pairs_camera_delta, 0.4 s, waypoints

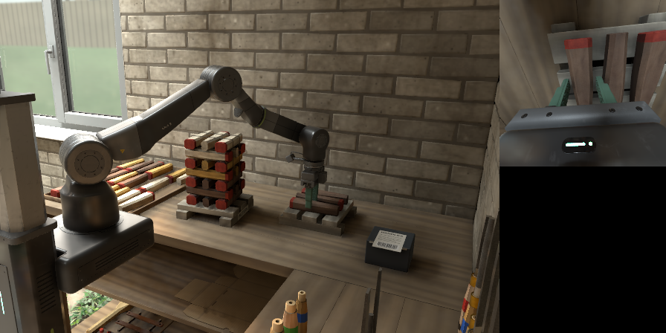R 213 122 1479, -1 96 29, 45 -26 85, 47. Base. Camera 625, 1 -96 -29

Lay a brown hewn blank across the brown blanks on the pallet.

position x=-22 y=-82 z=-1 rotation rx=+0.7 ry=+4.6 rz=+2.7 | base forward=+0 left=+0 turn_left=+0.0
